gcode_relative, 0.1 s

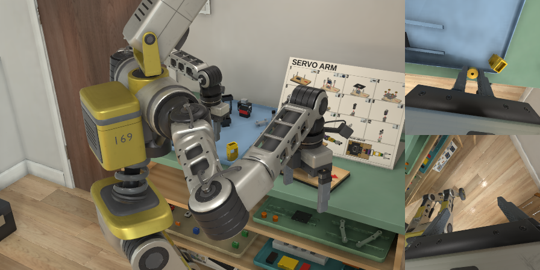R 219 -409 249, 0 0 -100, 0 -100 0, 110. L 308 206 84, 0 0 -100, 44 -90 0, 23. Base. Camera -347 -1146 876, 37 81 -46, 89 -44 -6

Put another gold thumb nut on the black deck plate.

T2 G91 G1 X13.3 Y-18.4 Z5.9 A0.0 B0.0 C3.8 S11.6
